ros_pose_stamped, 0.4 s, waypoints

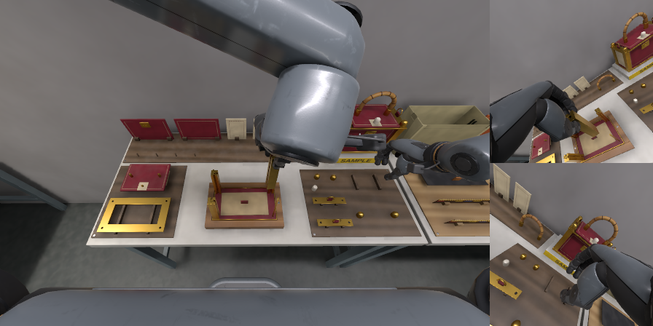R 437 -400 928, 0 0 -100, 100 0 0, 32, tips 17 22 123, 26 71 125, 6 71 124, -13 40 66. L 364 -63 1081, 0 0 -100, -100 -9 0, 15, tips 17 -32 123, 25 -63 125, 6 -63 124, -13 -42 57. Base. Head 0 55. Camera 122 -1 1405, 57 0 -82, 0 -100 0
right_pose: {position: {x: 0.4365, y: -0.4003, z: 0.9283}, orientation: {x: 0.705, y: 0.709, z: 0.000, w: 0.000}}
right_gripper: {position: 0.0324}
right_thumb: {thumb_x: 0.0172, thumb_y: 0.0222, thumb_z: 0.1234}
right_index: {index_x: 0.0257, index_y: 0.0711, index_z: 0.1249}
right_middle: {middle_x: 0.0056, middle_y: 0.0712, middle_z: 0.1241}
right_ring: {ring_x: -0.0131, ring_y: 0.0401, ring_z: 0.0663}
left_pose: {position: {x: 0.3639, y: -0.0626, z: 1.0811}, orientation: {x: -0.739, y: 0.673, z: 0.002, w: 0.001}}
left_gripper: {position: 0.0145}
left_thumb: {thumb_x: 0.0170, thumb_y: -0.0317, thumb_z: 0.1234}
left_index: {index_x: 0.0250, index_y: -0.0630, index_z: 0.1247}
left_middle: {middle_x: 0.0056, middle_y: -0.0625, middle_z: 0.1245}
left_ring: {ring_x: -0.0135, ring_y: -0.0420, ring_z: 0.0569}
base: {forward: 0.0000, left: 0.0000, turn_left: 0.000}
head: {pan: -0.001, tilt: 0.960}

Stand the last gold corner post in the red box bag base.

right_pose: {position: {x: 0.4359, y: -0.4007, z: 0.9292}, orientation: {x: 0.708, y: 0.707, z: 0.003, w: 0.004}}
right_gripper: {position: 0.0326}
right_thumb: {thumb_x: 0.0173, thumb_y: 0.0222, thumb_z: 0.1233}
right_index: {index_x: 0.0257, index_y: 0.0717, index_z: 0.1248}
right_ring: {ring_x: -0.0134, ring_y: 0.0408, ring_z: 0.0656}
left_pose: {position: {x: 0.3518, y: -0.0906, z: 1.0491}, orientation: {x: -0.712, y: 0.702, z: 0.000, w: -0.003}}
left_gripper: {position: 0.0000}
left_thumb: {thumb_x: 0.0189, thumb_y: -0.0501, thumb_z: 0.1170}
left_index: {index_x: 0.0240, index_y: -0.0537, index_z: 0.1218}
left_middle: {middle_x: 0.0056, middle_y: -0.0532, middle_z: 0.1206}
left_ring: {ring_x: -0.0133, ring_y: -0.0413, ring_z: 0.0574}
base: {forward: 0.0002, left: 0.0000, turn_left: 0.000}
head: {pan: 0.001, tilt: 0.960}
